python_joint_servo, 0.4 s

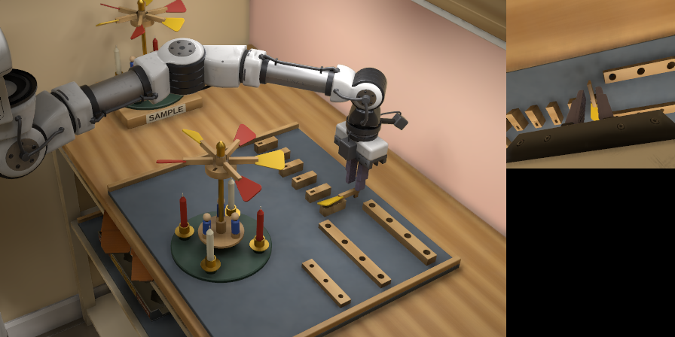R joints -11 96 97 57 -99 -87 -47, 876 -194 68, 0 0 -100, 3 -100 0, 20. Torso joints 653. Base. Camera 69 -1061 973, 43 67 -60, 85 -52 2
arm.servo_j([-0.200, 1.669, 1.694, 0.999, -1.722, -1.520, -0.818])
arm.gripper.move(0.020)
torso.move(0.653)
base.move(0.000, 0.000, 0.000)

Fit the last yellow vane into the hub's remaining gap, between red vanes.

arm.servo_j([-0.201, 1.638, 1.701, 1.002, -1.699, -1.498, -0.821])
